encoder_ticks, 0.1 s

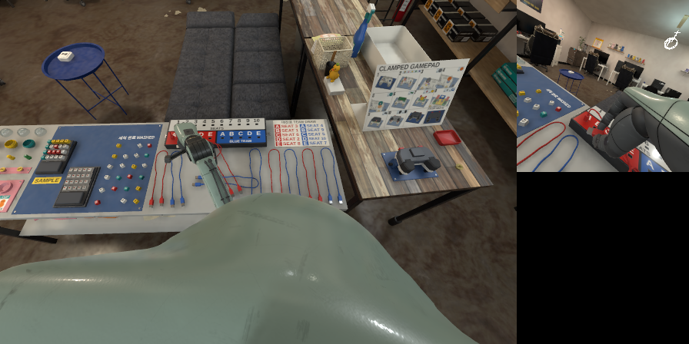R joints -40 9 102 6 -54 11, 525 446 124, 12 39 -91, 81 49 32, 2, tips 21 40 148, 22 68 150, 8 54 76, -13 52 68. Torso joints 616. Base. Camera 92 15 846, 45 10 -88, 23 -97 0
1589,2149,3207,2122,1438,2171,2,21,40,148,22,68,150,8,54,76,-13,52,68,616,0,0,2048

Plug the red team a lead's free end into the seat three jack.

1623,2188,3172,2212,1442,1971,0,22,53,144,24,55,146,8,54,76,-13,52,68,616,0,0,2048
